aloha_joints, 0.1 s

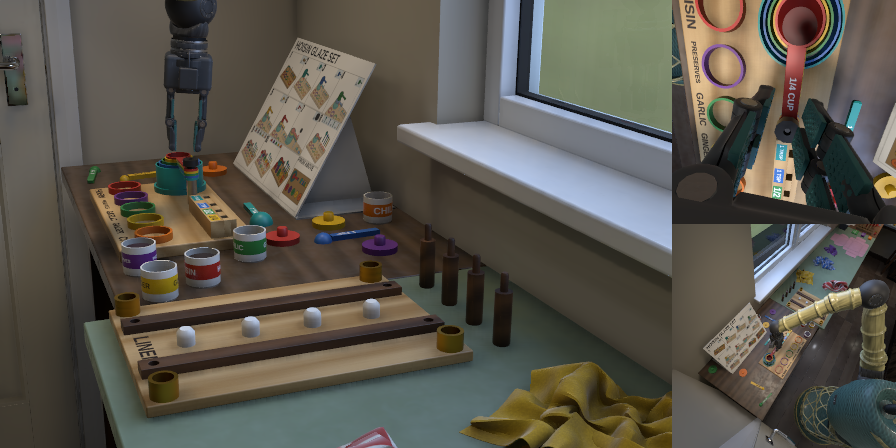R joints 150 12 15 109 -21 -50 133, 678 -173 135, -9 3 -100, 93 -35 -9, 29. Torso joints 504. Base. Camera 89 -1734 497, 47 83 -30, 87 -50 0
[2.612, 0.217, 0.266, 1.905, -0.366, -0.878, 2.326, 0.26, 0.504, 0.000, 0.000, 0.000]

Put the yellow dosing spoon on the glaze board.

[2.542, 0.252, 0.367, 1.836, -0.427, -1.029, 2.065, 0.26, 0.504, 0.000, 0.000, 0.000]
